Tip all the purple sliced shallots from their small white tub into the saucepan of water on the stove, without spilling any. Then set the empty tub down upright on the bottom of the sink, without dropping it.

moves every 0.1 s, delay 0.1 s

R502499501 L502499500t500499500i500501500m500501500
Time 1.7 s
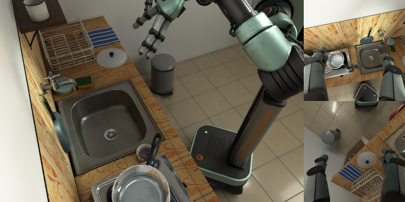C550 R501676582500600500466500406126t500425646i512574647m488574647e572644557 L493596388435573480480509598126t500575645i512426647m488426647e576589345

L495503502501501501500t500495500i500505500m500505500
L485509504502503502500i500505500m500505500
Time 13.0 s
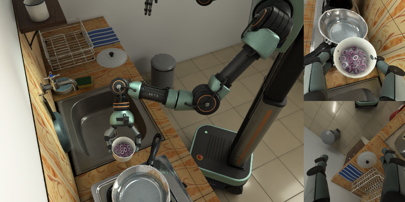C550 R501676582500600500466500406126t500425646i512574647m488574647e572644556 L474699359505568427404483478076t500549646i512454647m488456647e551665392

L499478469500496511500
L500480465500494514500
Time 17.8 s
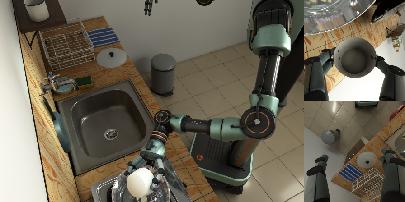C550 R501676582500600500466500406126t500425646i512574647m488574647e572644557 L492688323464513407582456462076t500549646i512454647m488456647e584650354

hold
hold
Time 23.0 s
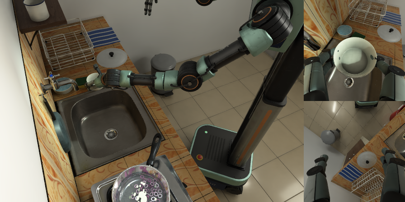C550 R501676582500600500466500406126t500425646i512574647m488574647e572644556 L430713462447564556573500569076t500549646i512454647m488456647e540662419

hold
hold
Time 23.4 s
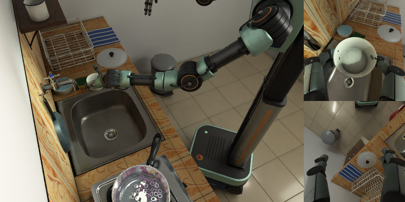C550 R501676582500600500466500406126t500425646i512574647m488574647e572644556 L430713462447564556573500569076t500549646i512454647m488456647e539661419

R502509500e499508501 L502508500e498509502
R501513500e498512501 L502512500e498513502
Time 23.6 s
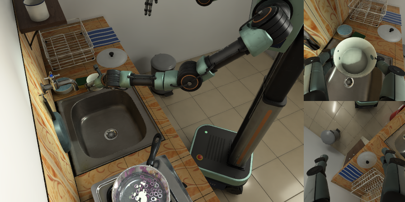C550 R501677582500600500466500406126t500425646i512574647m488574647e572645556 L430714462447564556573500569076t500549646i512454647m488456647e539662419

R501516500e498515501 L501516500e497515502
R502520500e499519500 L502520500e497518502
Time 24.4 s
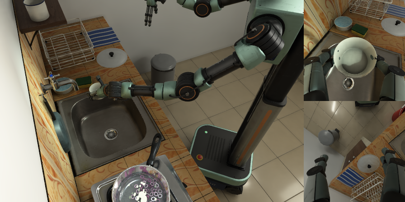C550 R501695582500600500466500406126t500425646i512574647m488574647e573662556 L430732462447564556573500569076t500549646i512454647m488456647e539678419

R501520500e498519501 L502519500e498519502
R501520500e498518501 L502518500e498519502
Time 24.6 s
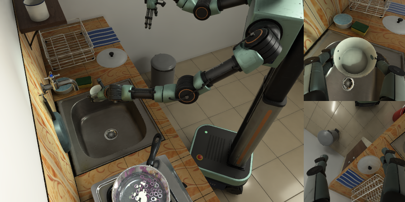C550 R502699582500600500466500406126t500425646i512574647m488574647e573667556 L430737462447564556573500569076t500549646i512454647m488456647e539682420

R502519500e499519501 L502519499e498519501
R502520500e499519500 L502520499e497518502
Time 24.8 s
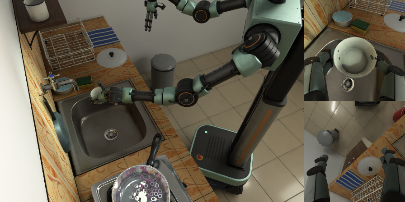C550 R501704582500600500466500406126t500425646i512574647m488574647e573671556 L430741463447564556573500569076t500549646i512454647m488456647e539687419

R501520500e499518500 L502519500e497518502
R501520500e499518500 L501518500e497518502
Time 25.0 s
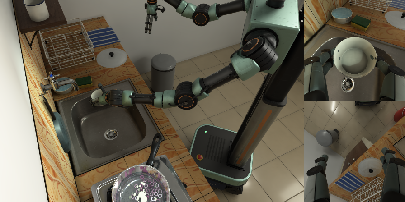C550 R501708582500600500466500406126t500425646i512574647m488574647e573675556 L430745462447564556573500569076t500549646i512454647m488456647e539691419

R502521500e499520500 L501520500e497519502
R502521499e499520500 L502521500e498520502
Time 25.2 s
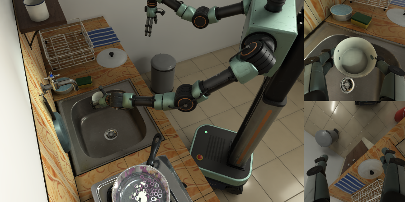C550 R501712582500600500466500406126t500425646i512574647m488574647e573679556 L430749462447564556573500569076t500549646i512454647m488456647e539696419

R502520499e499520500 L502520500e498520502
R501519500e499519501 L502519500e498519502
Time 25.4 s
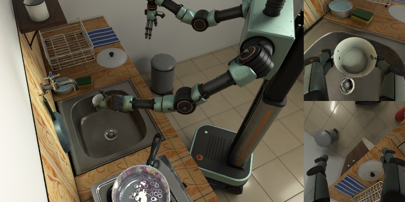C550 R502717582500600500466500406126t500425646i512574647m488574647e573684556 L430755462447564556573500569076t500549646i512454647m488456647e539700419

R501521500e499519501 L502520500e498519502
R501521500e499519501 L502520500e497518502
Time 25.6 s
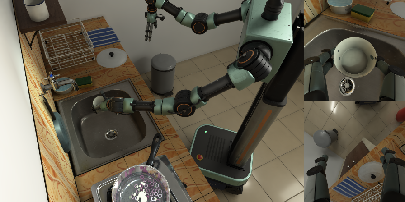C550 R502721582500600500466500406126t500425646i512574647m488574647e573689556 L430759462447564556573500569076t500549646i512454647m488456647e539705419

R502520500e499519500 L501519500e498519502
R502520500e499519501 L501519500e498519502
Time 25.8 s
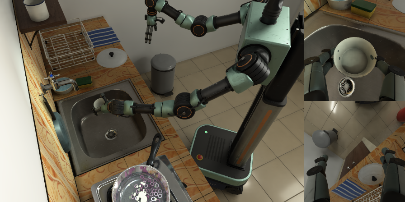C550 R501726582500600500466500406126t500425646i512574647m488574647e573693556 L430763462447564556573500569076t500549646i512454647m488456647e539709419

R502520500e499519501 L502519500e498519502
R501520500e499519500 L502520500e498518502
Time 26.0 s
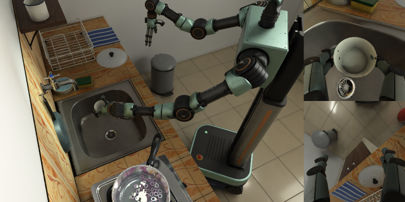C550 R502730582500600500466500406126t500425646i512574647m488574647e573698556 L430768462447564556573500569076t500549646i512454647m488456647e539714419

R501520500e499519501 L502519500e498519502
R501519500e499519501 L501518500e498519502
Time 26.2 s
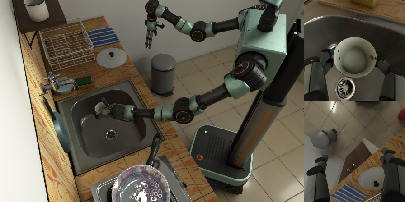C550 R502735582500600500466500406126t500425646i512574647m488574647e573702556 L430772462447564556573500569076t500549646i512454647m488456647e539718419

R502521500e499520500 L501520500e498519502
R502521500e499520500 L502521500e498520502
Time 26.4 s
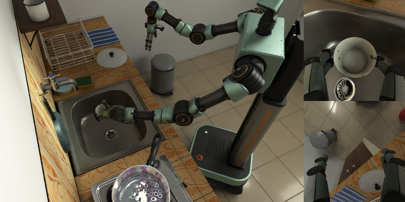C550 R501739582500600500466500406126t500425646i512574647m488574647e573706556 L430776462447564556573500569076t500549646i512454647m488456647e539723419

R501520500e499519500 L502519500e498519501
R501519500e499518500 L502518500e498518501
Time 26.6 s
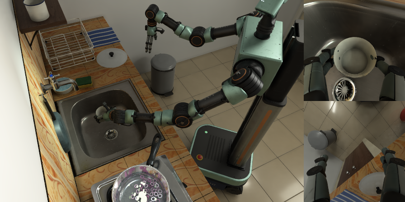C550 R502744582500600500466500406126t500425646i512574647m488574647e573711556 L430781462447564556573500569076t500549646i512454647m488456647e539727420

R502520500e499519500 L502519499e498518502
R501517500e499518500 L501517500e498518501
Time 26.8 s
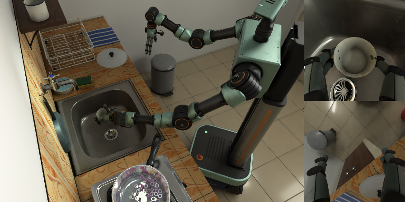C550 R501748582500600500466500406126t500425646i512574647m488574647e573715556 L430785462447564556573500569076t500549646i512454647m488456647e539731419

R501514500e498517501 L501514500e499520500
R501509500e498512501 L501509500e499516500
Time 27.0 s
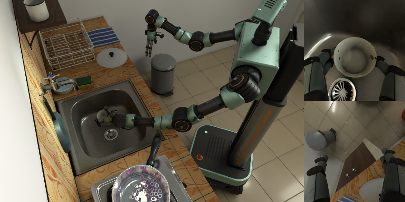C550 R502752582500600500466500406126t500425646i512574647m488574647e573720556 L431790462447564556573500569076t500549646i512454647m488456647e539736419

R501505499 L502505500e499508501
hold
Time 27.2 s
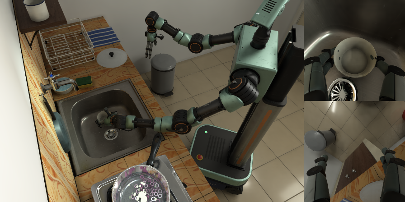C550 R502755582500600500466500406126t500425646i512574647m488574647e572723557 L430792462448564556573500569076t500549646i512454647m488456647e539740419

L502499500
R502500500
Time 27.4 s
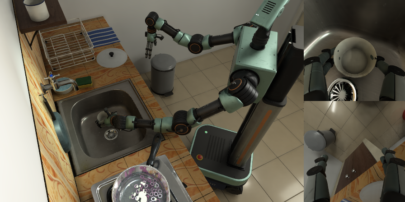C550 R501755582500600500466500406126t500425646i512574647m488574647e572723556 L430792462447564556573500569076t500549646i512454647m488456647e539741419

hold
hold
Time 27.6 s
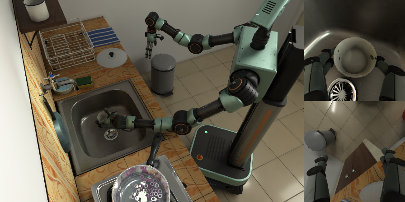C550 R502755582500600500466500406126t500425646i512574647m488574647e572723556 L430792462447564556573500569076t500549646i512454647m488456647e539741419

L502503500
L502507500499500500500
